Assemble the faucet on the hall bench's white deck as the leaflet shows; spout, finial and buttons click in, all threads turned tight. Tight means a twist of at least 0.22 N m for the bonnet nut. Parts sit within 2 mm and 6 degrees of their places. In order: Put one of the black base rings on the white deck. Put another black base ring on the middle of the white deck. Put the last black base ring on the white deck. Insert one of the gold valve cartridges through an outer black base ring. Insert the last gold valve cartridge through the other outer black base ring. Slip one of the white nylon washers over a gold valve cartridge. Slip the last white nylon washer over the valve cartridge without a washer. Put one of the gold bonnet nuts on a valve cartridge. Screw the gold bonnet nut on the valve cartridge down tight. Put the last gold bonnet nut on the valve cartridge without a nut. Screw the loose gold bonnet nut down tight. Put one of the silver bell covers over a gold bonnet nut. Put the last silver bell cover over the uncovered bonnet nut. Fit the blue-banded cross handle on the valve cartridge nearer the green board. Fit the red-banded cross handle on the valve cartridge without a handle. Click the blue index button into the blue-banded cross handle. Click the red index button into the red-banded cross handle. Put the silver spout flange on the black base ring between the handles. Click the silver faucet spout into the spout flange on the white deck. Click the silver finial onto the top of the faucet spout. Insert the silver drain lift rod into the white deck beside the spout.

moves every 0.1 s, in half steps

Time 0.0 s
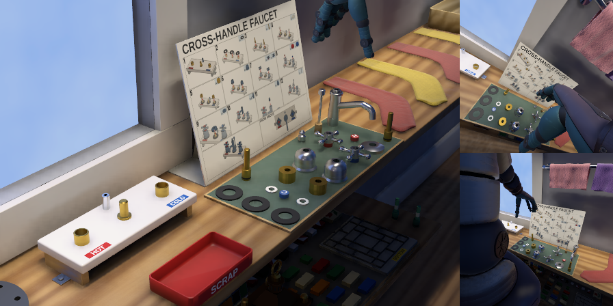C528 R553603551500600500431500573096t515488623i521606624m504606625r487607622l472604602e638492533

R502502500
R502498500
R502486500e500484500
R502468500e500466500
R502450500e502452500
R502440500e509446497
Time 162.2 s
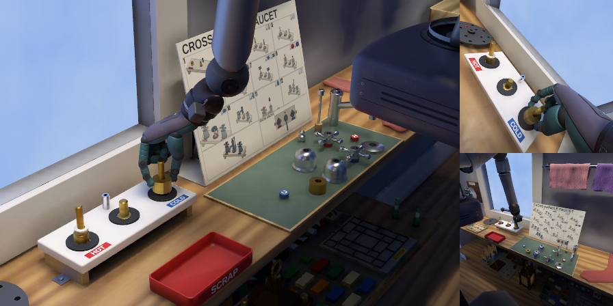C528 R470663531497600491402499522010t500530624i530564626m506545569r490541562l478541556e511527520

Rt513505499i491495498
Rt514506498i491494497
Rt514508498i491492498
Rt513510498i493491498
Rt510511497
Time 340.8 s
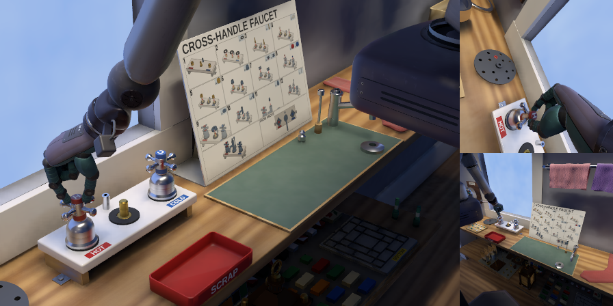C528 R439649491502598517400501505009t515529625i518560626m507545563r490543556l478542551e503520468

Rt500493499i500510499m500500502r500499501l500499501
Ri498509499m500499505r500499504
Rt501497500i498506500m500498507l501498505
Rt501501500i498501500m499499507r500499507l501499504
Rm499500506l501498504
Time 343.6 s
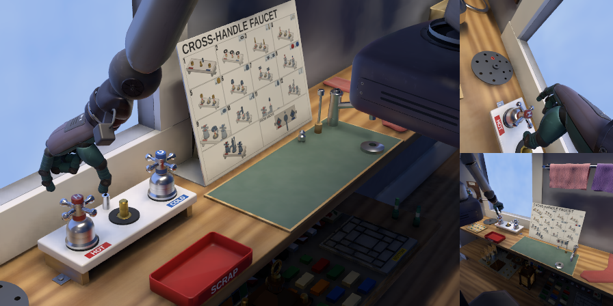C528 R441644492503599516401502510045t515506621i515589624m506543574r490540566l478539559e505515467

R567470551498522502500t500509492i500492493
R587484566496522501500t500505499i501494498m500500499r500500499l501500499
R597498578496522499500t500501496i501497493m500500501r500499500l501500500
R601510581498522500500t500503496i500498499m500500499r500500499
R603520579498522500500t500508494i500495499m500500497r500500497l500500498
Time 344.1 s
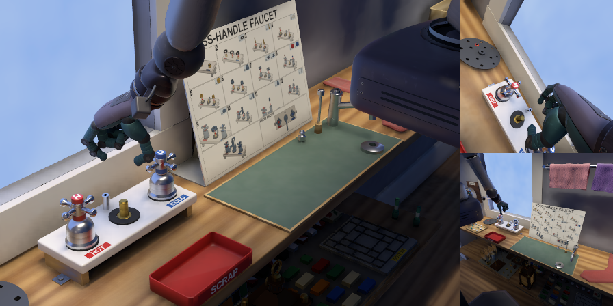C528 R459641506505599513404501526030t516516610i516578612m506543574r490540566l479539559e508508473

R603524579498522502500t499498500i499502499m500500501r500501500l500500501
R603526579498522502500t500500501i501497497m501500500r500501500l500500499
R603526579498522502500t500496499i499505500m500500502r500500502l500500502
R603528577496522501500t501503498i500498501m500500499r500500499l500500499
R603528579496522501500t501508497i501494500m500500497r500500497l500500498e500522577
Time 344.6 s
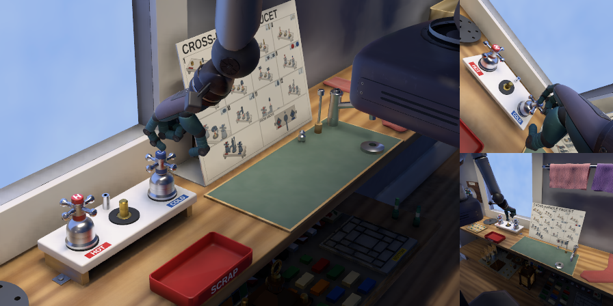C528 R479645522506599511409501541029t515517609i515578612m506543574r490540566l479539559e508509488

R601528579498522502500t501509498i502490498l501500497e502526577
R601526579498522502500t500495501i500504497m500500502r500500502l500500502e506528580
R603528577498522502500r500500502l500500502
R603528579498522502500r500500502
R603528579498522502500r500500501l500500501
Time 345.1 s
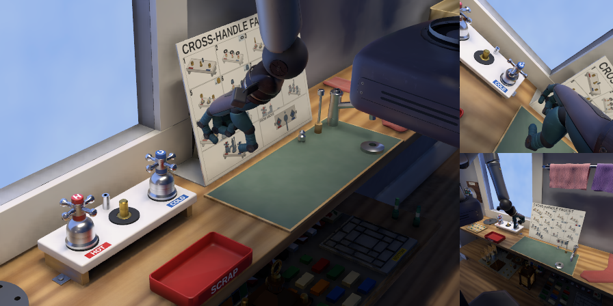C528 R502651539506600508417501556030t516516608i516578610m506543574r490540565l479539559e509516507

R601528579498522502500
R603528577498522502500
R603528577498522502500
R601528579498522502500e545538586
R601528579500522502500e550538583
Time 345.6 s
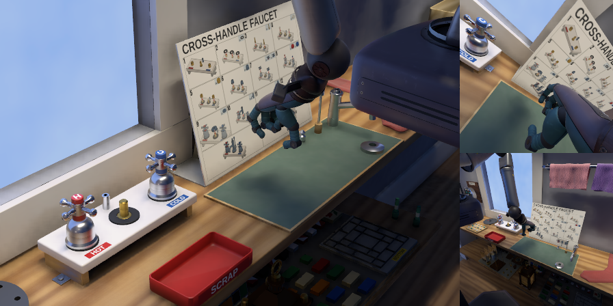C528 R524657556505600505428501569032t516515609i516580609m506543574r490540566l478539560e518524528

R601528577500522502500e554538579
R603526577499522504500e563534579
R603526577497522504500e565532573
R601528577497522504500
R601526577500522502500
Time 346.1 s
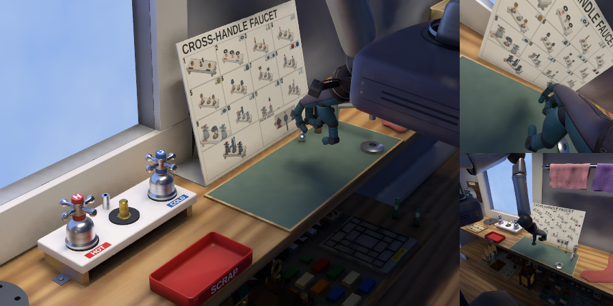C528 R549664575504600502442500581032t516515609i516580609m506543574r490540566l478539560e532532545

R601528577500522502500
R603526579500522502500
R601528577498522502500
R598528574500522502500
R589532565499522504500e566534533
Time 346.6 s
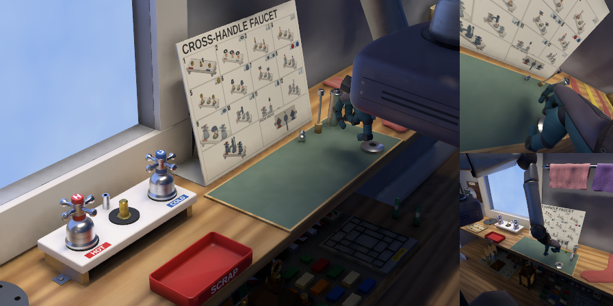C528 R571670592502600500456501590032t516515609i516580609m506543574r490540566l478539560e550539558

R574534556499522504500e555536525
R558534542500522502500e546538519
R538532530500518502500e532530513
R524528516502514502500
R511522508
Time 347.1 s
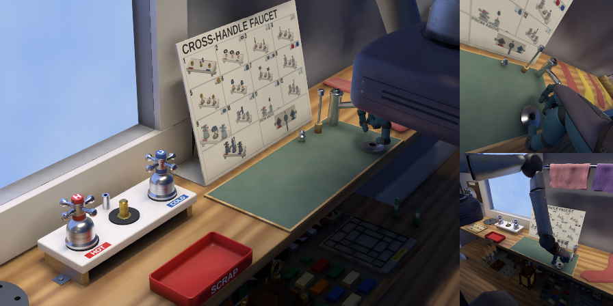C528 R584677602500600500470500596032t516515609i516580609m506543574r490540566l478539560e560547562

R504514503
R500506500
hold
hold
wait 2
R498502498
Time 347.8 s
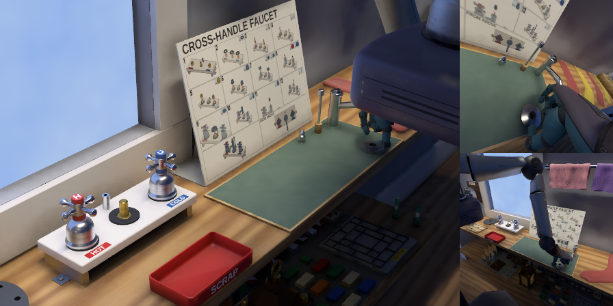C528 R584678602500600500472499596032t516515609i516580609m506543574r490540566l478539560e560548562

hold
hold
hold
R502510498
R503518496498500500500
R503528496
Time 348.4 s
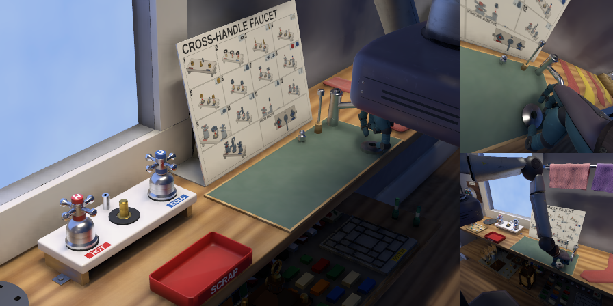C528 R584680601500600500472500596032t516515609i516580609m506543574r490540566l478539560e560549562

R500530498
R500524498
R500516498
R500508500
hold
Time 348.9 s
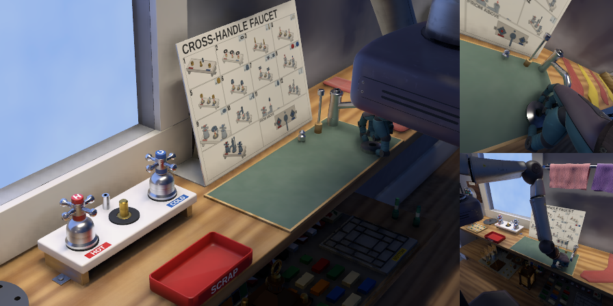C528 R584684601500600500472500596032t516514609i516580609m506543574r490540566l478539560e561553562

hold
Ri501495499
hold
Ri500499500
Rt500503500i500499500m500500499r500500499l501500499
Rt500506499i500496499m500500497r500500497l501500497
Rt500508499i500494499
Rm500500497r500500497l501500497
Rm500500497r500500497l501500497
Rm500500497
Ri501494498m500500497r500500497l500500498
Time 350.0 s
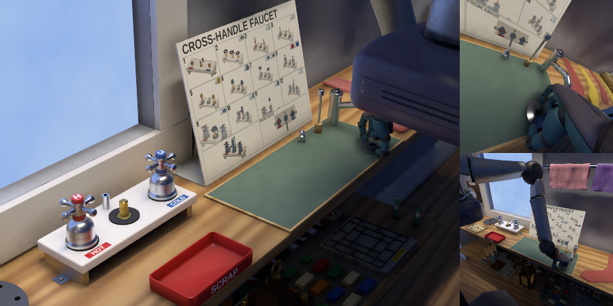C528 R584684601500600500472500596030t516516608i516578608m506544569r490540561l480539555e561553562

Rt501506499m500500497r500500497l500500498
hold
Ri501494499m500500497r500501498l500501498
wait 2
R500500498m500501498r499501499l500501499
R500496498
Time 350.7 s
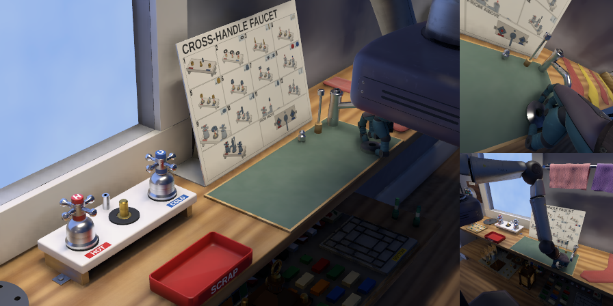C528 R584684601500600499472500596030t516516608i516578608m506544564r490541557l479540552e561553562

R500488498
R496480497r500501499l500501499
R483470489
R467464477500502498500
R442460458
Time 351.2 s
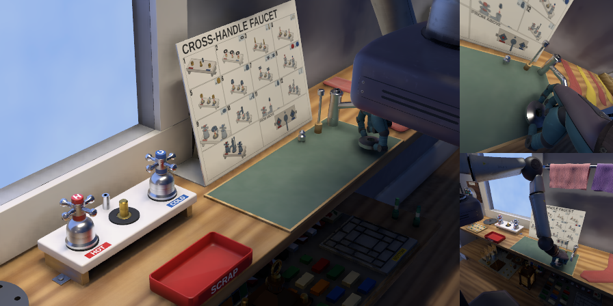C528 R581679600500600500472500596030t516516608i516578608m506545563r490542556l478542551e558548561

R422458443500504500500
R407460433
R400464426500504500500e405458447
R397468423e402460438
R395470423500502500500e404462430
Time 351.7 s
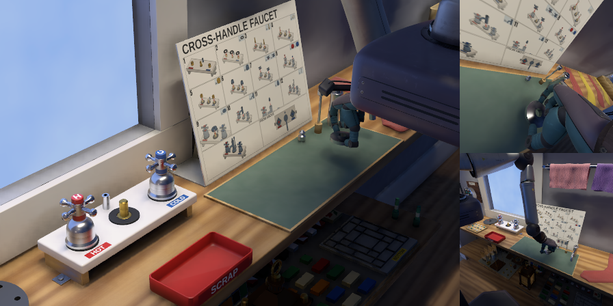C528 R561670586500600500475500597030t516516608i516578608m506545563r490542556l478542551e539538552

R394468425500504500500e409458423
R397468423e414460416
R395468423500504500500e419458408
R397468423e426458403
R395468423500504502500e430458394
